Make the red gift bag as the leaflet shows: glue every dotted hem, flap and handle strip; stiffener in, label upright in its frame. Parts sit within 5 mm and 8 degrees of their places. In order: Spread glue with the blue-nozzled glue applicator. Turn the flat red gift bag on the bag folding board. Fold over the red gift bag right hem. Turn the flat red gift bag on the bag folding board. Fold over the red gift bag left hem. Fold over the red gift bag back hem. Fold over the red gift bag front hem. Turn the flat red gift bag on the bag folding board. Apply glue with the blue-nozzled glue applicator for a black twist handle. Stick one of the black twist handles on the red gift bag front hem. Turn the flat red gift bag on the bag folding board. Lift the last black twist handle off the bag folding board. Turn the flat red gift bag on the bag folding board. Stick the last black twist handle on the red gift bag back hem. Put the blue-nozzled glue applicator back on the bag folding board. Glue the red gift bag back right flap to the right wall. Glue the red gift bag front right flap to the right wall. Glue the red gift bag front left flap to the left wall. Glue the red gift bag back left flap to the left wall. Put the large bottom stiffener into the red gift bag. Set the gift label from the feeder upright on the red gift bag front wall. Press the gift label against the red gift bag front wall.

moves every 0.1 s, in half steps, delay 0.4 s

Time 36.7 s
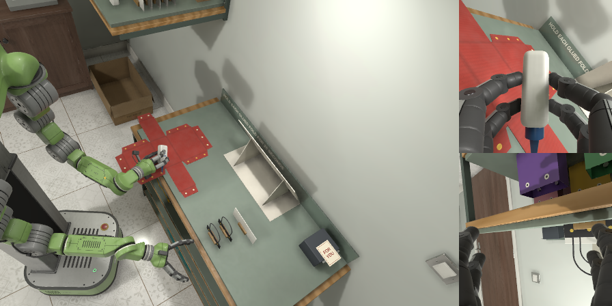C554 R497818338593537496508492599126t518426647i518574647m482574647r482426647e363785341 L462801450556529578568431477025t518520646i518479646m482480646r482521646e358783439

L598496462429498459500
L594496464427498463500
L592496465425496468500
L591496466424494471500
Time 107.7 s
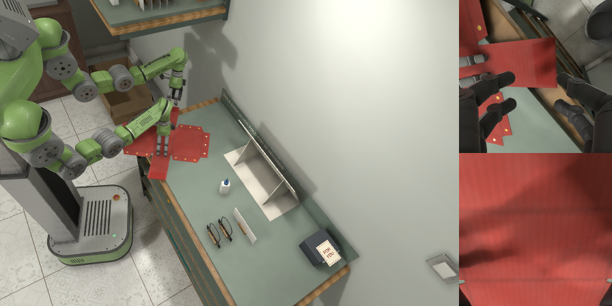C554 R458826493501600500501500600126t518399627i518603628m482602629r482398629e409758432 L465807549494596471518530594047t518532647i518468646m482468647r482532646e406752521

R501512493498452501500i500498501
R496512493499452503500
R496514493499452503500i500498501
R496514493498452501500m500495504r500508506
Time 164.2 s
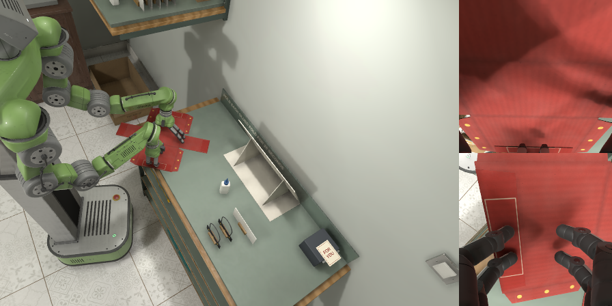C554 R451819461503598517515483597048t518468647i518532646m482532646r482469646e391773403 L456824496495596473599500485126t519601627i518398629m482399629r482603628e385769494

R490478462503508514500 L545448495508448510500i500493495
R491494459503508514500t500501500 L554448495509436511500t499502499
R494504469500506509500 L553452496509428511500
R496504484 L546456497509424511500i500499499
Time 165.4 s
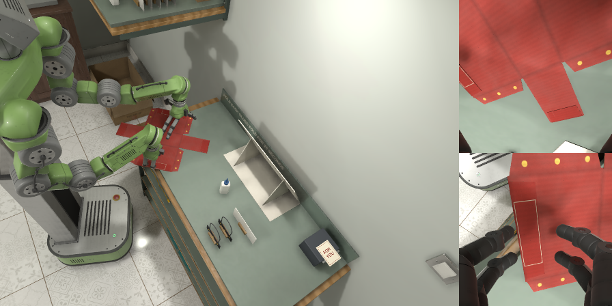C554 R449810453494598520523482596048t519468646i518532646m482532646r482469646e389768400 L476800495503599483554513583126t518601627i518398629m482399629r482603628e399750494

L486490499504424507500e492508493
Re503500501 L481494499504424507500e488514495
L475496500504424507500
L468500500504424507500
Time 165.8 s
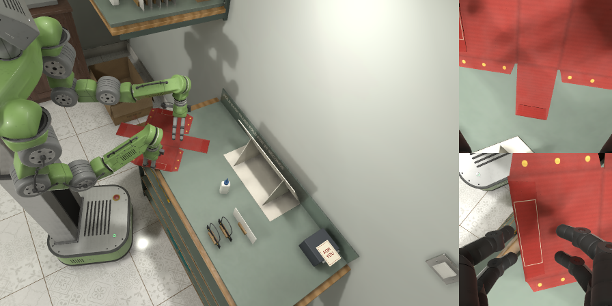C554 R449810453494598520523482596048t519468646i518532646m482532646r482469646e390768400 L477796495504599489499511599126t518601627i518398628m482399629r482603628e399745493

L459506500504424507500
L454512500503424505500
L450516500503430505500
L450518500503436505500
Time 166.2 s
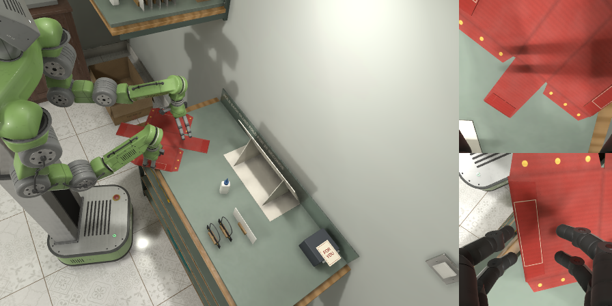C554 R449811453494598520523482596048t519468646i518532646m482532646r482469646e390769400 L473795495504600494445507583126t518601627i518398628m482399629r482603628e396747491

L453520501503446505500
L459520500502456503500
L470516500501470502500
hold
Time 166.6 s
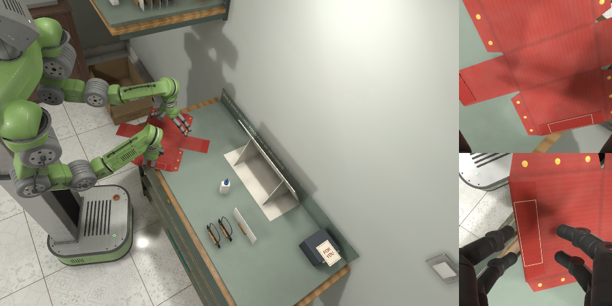C554 R449810453494598520523482596048t519468646i518532646m482532646r482469646e390769400 L463797495502600498409503542126t518601627i518398628m482399629r482603628e387748490

hold
L499500498
hold
hold
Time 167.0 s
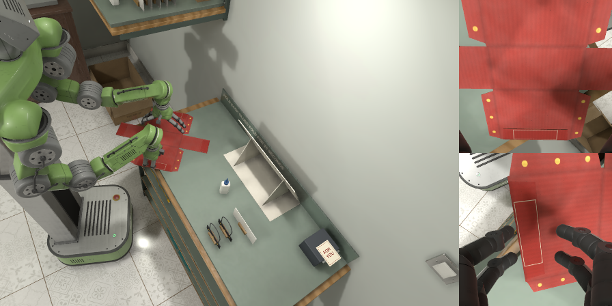C554 R449810453494598520523482596048t519468646i518532646m482532646r482469646e390769400 L456801496501600500401501515126t518601627i518398628m482399629r482603628e380752490

L497498499
L496498500
R497500499
L497500499
hold
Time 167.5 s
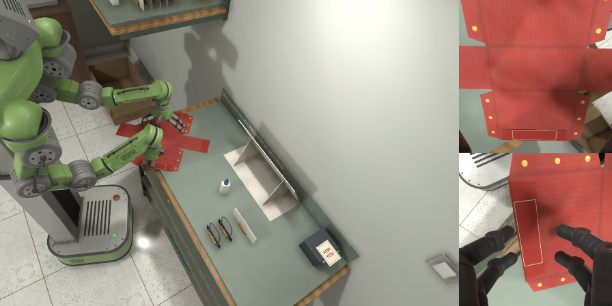C554 R449811453494598520523482596048t519468646i518532646m482532646r482469646e390769400 L456801496500600500401500515126t518601627i518398628m482399629r482603628e380752490

R497498499
Re500498500 L497508499e503512501
L497540499
L500572500
L500588500
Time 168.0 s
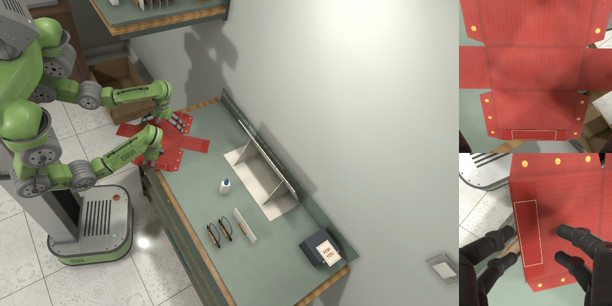C554 R449811453494598520523482596048t519468646i518532646m482532646r482469646e390769400 L456801496500600500401500515126t518601627i518398628m482399629r482603628e380752490

L500584500502500499500
L497564499
L497540499
L497526499
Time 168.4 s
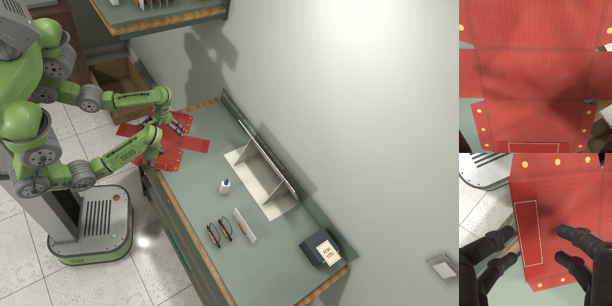C554 R448810453494598520523482596048t519468646i518532646m482532646r482469646e389768399 L456812496500600499401500515126t518601627i518397628m482399629r482603628e380757490

L499518498
L499514498
L497514499r500499501
Lr500498501
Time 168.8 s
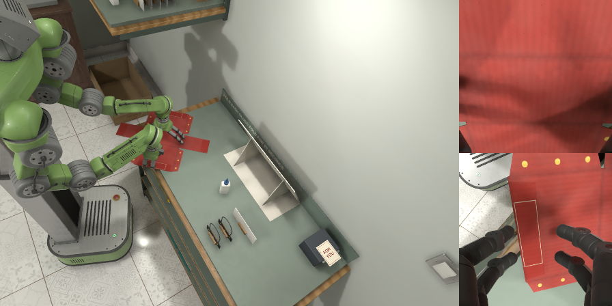C554 R448811453494598520523482596048t519468646i518532646m482532646r482469646e389768399 L456825496500600500401500515126t518601627i518398628m482399629r482603628e379763489

L499512498499502503500m500498499r500497502
L508512498499510503500
L519512497498520501500i500501501r500497502
L527512494498530501500t500499500
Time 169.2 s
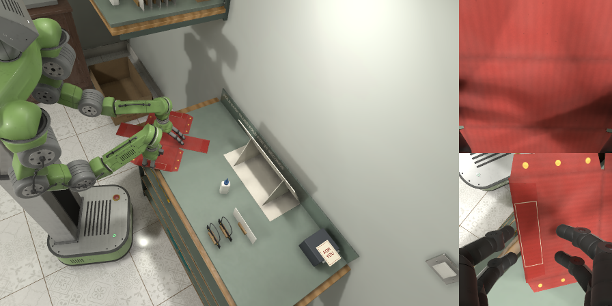C554 R448810452494598520523482596048t519468646i518532646m482532646r482469646e389768400 L456826496501600501401501515126t518602627i518397628m482399629r482604627e379764489

L531512494500538500500i500502501r500496502
L529512495500544500500m500502501r500496502
L527512494500546500500r500496502
L522512495498544501500i500502501m500503501
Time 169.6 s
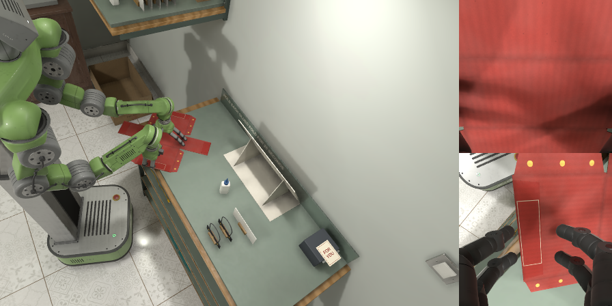C554 R448810452494598520523482596048t519468646i518532646m482532646r482469646e389768400 L459826495500600500403500524126t518602627i518397628m482396627r482604627e381764490

L518512495498540501500m500502501
L511514496500534500500r500498501
L507514496501528502500i500499500m500499499
L503514496499520503500r500499501
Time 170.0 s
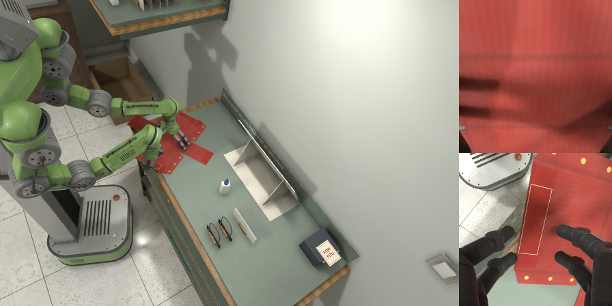C554 R448810452494598520523482596048t519468646i518532646m482532646r482469646e389768400 L465826495501600501414500551126t519600627i518398629m482397628r482602629e388764490

Lt500501500i500499500m500499499
Lm500499499r500499501
Li500501500m500498499
R507498496t500496500i500503500m500504500r500496500 L495512498m500498498r500498501
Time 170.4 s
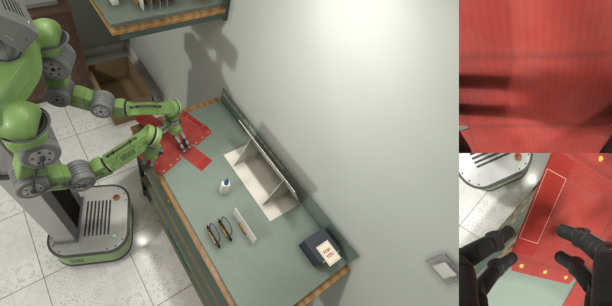C554 R448810452494598520523482596048t519468646i518532646m482532646r482469646e389768400 L469826494501600501425500567126t518600627i518398629m482399629r482601629e391764490

R531490485501498493500t500491500i500509500m500509500r500490500 L495504498
R558482472499498482500 L496494500
R577476462497496470500 L496476500i500501500
R587470454494494460500 L497462499
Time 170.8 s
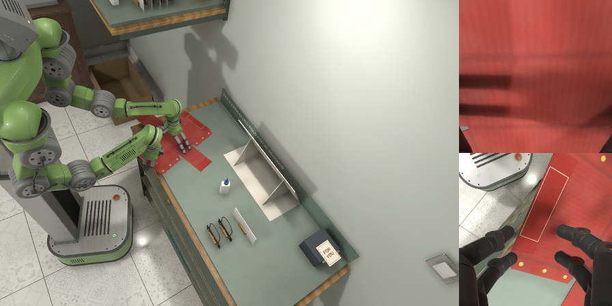C554 R448810452494598520523482596048t519468647i518532646m482532646r482468646e390768400 L469826494501600500426500568126t518601627i518397628m482397628r482603628e391764490

R592470451491492448500 L497468499i500498499m500498499r500502499
R594470450489492435500 Lr500503498
R594472450485492428500
R595472452483492427500 Lr500501499
